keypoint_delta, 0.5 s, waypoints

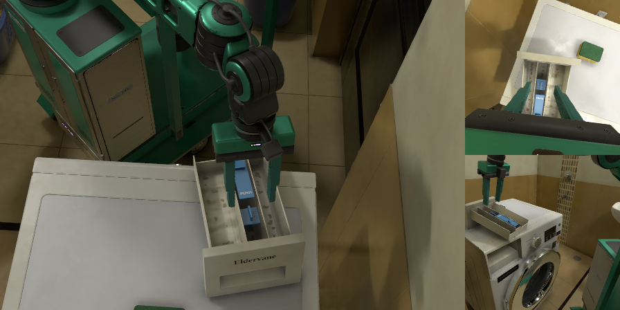R 77 986 454, 4 96 -28, -99 0 -15, 62. Camera 1986, 4 88 48, 100 -4 0

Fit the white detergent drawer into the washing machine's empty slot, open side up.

R506580473503499500504500496
